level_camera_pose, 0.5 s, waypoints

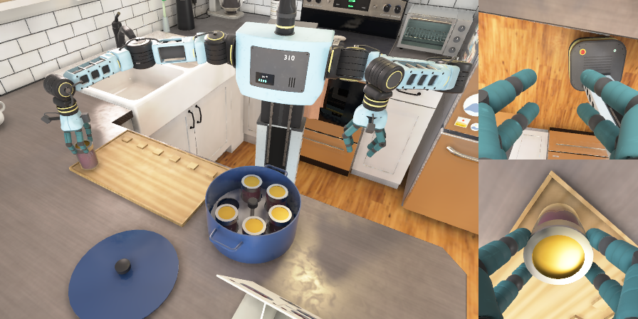R -548 650 867, 0 100 0, -16 0 99, 47, tips 20 -31 130, 19 32 131, -19 32 131, -19 -32 131. L 354 534 708, 0 100 0, -94 0 35, 38, tips 18 27 131, 19 -27 131, -19 -27 131, -19 27 131. Base. Camera 754, 0 64 77, 100 -1 0
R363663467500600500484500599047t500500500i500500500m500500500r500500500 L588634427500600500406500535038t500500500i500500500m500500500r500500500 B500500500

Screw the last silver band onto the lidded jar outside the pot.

R363664467500600500589500546032t499513498i501477494m501477494r501523494 L588633427500600500406500535038i500499500
